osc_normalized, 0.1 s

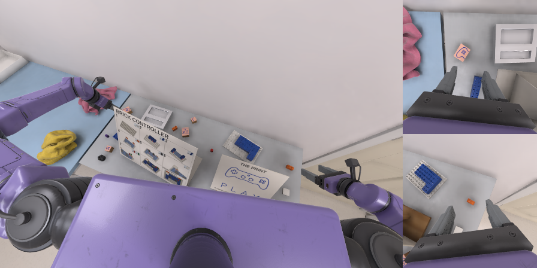R 303 -453 147, 56 19 -81, 32 -95 0, 72. L 508 548 135, 25 -11 -96, -40 -92 0, 58. Base. Head 8 64. Camera 112 9 767, 43 6 -90, 14 -99 0

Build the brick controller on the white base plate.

[0.000, 0.000, 0.000, 0.000, 0.000, 0.000, -0.54, -0.131, 0.012, -0.053, 0.000, 0.000, 0.000, -0.22, 0.000, 0.000, 0.000, 0.000, 0.000]
